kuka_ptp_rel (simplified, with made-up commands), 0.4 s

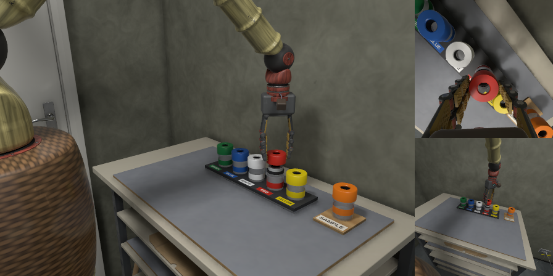R joints 10 45 27 63 0 45 -59, 735 -124 993, 1 0 -100, 76 -65 1, 57. Torso joints 412. Base. Camera -14 -751 1360, 58 75 -31, 78 -62 -3

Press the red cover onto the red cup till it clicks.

PTP_REL {A1 -0.05, A2 0.90, A3 -1.72, A4 1.32, A5 -0.01, A6 -0.48, A7 0.06}
GRIP(48.4)
